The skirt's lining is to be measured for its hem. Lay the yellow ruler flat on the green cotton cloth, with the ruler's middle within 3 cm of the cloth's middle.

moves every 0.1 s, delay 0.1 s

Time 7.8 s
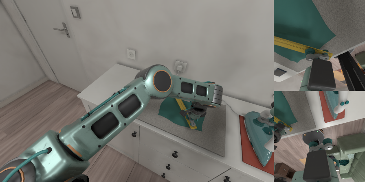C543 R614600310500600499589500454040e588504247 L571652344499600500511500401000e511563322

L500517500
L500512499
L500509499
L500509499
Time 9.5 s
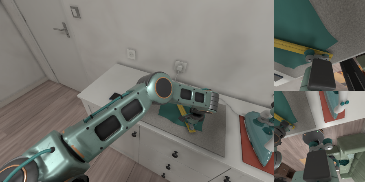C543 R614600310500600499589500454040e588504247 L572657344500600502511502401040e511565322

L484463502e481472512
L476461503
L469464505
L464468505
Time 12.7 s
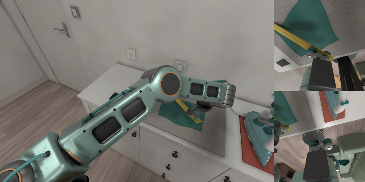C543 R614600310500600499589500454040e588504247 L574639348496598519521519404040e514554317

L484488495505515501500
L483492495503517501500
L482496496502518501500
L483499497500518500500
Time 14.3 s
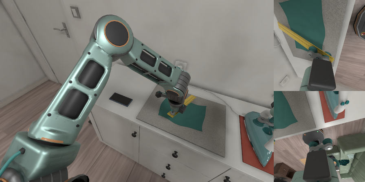C543 R614600310500600499589500454040e588504247 L548633351520596519430528435040e480531332

R497502508500499500500 L492500513500518500500e486502507
R493504518500498500500 L492500515500518500500e488502506
R489508531500497500500 L493500516500517500500e490502505
R485511540500496500500 L494500516500517500500e492503505
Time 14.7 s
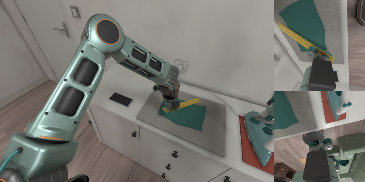C543 R613601314500600499589500455040e587506250 L544633357525596513415528456040e474532335

R484514544500496500500 L496500516500517500500e495503504
R484515544501495500500 L497500517500518500500e497504503
R484517543501495500500 L499499517500518500500e499506503
R485519541501496500500 L500500517500517500500
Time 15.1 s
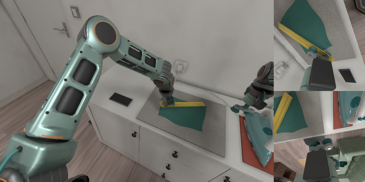C543 R606606332500600499592500461040e584516264 L542633364527596506406528480040e472533337

R485523540501496500500 L501504518500517500500
R486526539501495500500 L502510518500517500500
R487529537501495499500 L503518516501515500500e517514501
R488533534501495499500 L503524513501513500500e522515499
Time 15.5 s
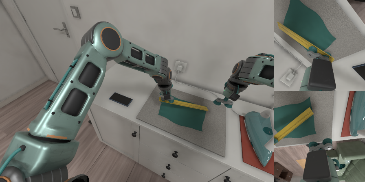C543 R600616350499600499594500467040e580531278 L542635372527596498404527505040e474537338

R490538528501495500500 L503526510500509500500e521518499
R492541523501496500500 L502527507500507499500e518520500
R495537516501496500500 L501525504e514517500
R497531509501497500500 L500522501e511514500
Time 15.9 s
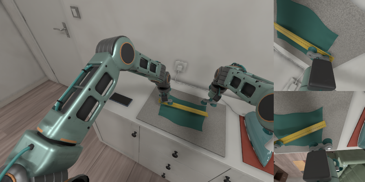C543 R595632363500600499597500474040e576552288 L544646376527596494406528520040e483545338

R499525504501498499500 L500517499e508511500
R500520501501498499500 L500512499e505508500
R500511500 L500507499
L500502500
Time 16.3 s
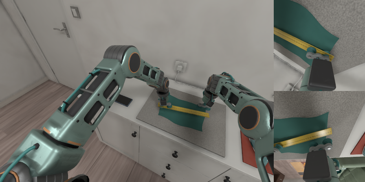C543 R594644365500600500598500478040e576564291 L544655377527596494406528521040e487551338

R500500500
hold
hold
R501512500
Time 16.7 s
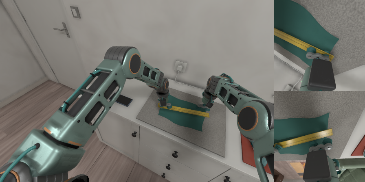C543 R594645365500600500598500478040e576564291 L544655377527596494406528521040e487551338

R501524500
R500527500
R500524500
R500519499
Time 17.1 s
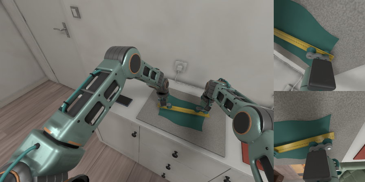C543 R594653365500600500598500478040e576571291 L544655377527596494406528521040e487551338

R499514499
R500510500
R500509500
hold
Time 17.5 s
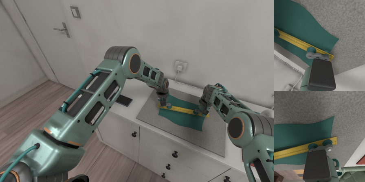C543 R594659365500600500598500478040e576577291 L544655377527596494406528521040e487551338

hold
L497500501
L494500502
L489500503e500495498
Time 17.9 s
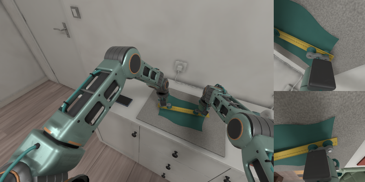C543 R594660366500600501598500478040e576578292 L543655377528596494406528521040e487551338

L486500504
L485499504
L484499504
L484500504
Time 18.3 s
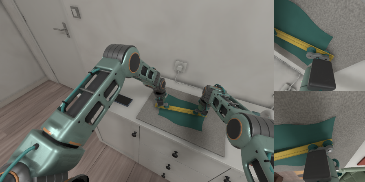C543 R594660366501600500598500478040e575578292 L539655378528596494406528521040e486549338

R501503499 L485500504
L486500504e497496500
L489500503e501497498
Le500498499
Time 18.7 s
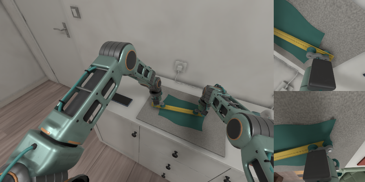C543 R594660366500600500598500478040e576578292 L533655379527596494406528521040e484548338

hold
hold
hold
R501495499
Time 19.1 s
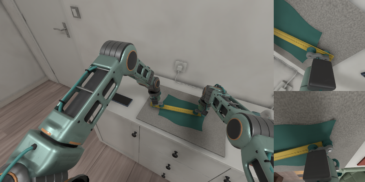C543 R594660366500600500598500478040e576578292 L532655379527596494406528521040e485547338

R501488499
R500487500 L503500500
R500490500 L508500498
R500494500 L516500496
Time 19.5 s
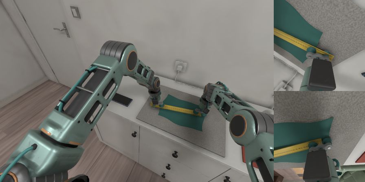C543 R594656365500600500598500478040e576574291 L533655379527596494406528521040e485547338

L522500495
L522500495
R500502500 L520500495
R500507500 L514499496
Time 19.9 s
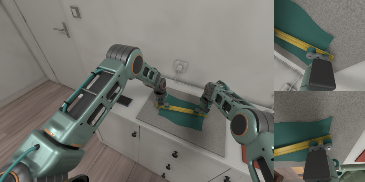C543 R594655365500600500598500478040e576573291 L541655377527596494406528521040e489550336

R500511499 L509499498
R500512500 L504500499
R500512500
R499510500
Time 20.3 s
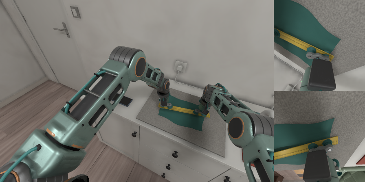C543 R594659365500600500598500478040e576576291 L545655376527596494406528521040e491551336

R499509500
hold
L501500501
L501500502500496500500
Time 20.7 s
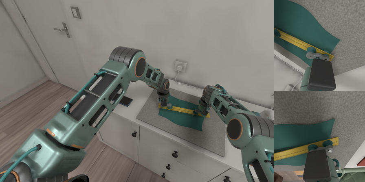C543 R594660366500600501598500478040e576578292 L545655377527596494406528520040e492551336

L501500503500491500500
L501499505500486500500
R499509498 L500499506500483501500
L500499506500480501500
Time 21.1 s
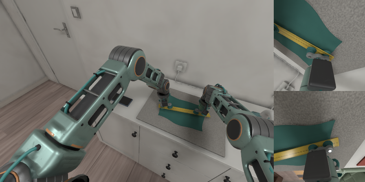C543 R595659366500600501598500478040e576579292 L545655377528596498404528508040e491550336

L499499507500479500500
R499510497 L499499508500478500500
L498499508499478500500
L497499508499478500500
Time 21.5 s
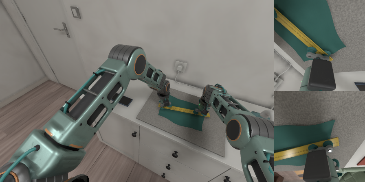C543 R594659366500600501597500478040e576579292 L545656379527596506405528483040e491549335

L496499508499477500500e494499503
L496498508499476500500
L495498509499476499500
L494498509499476499500
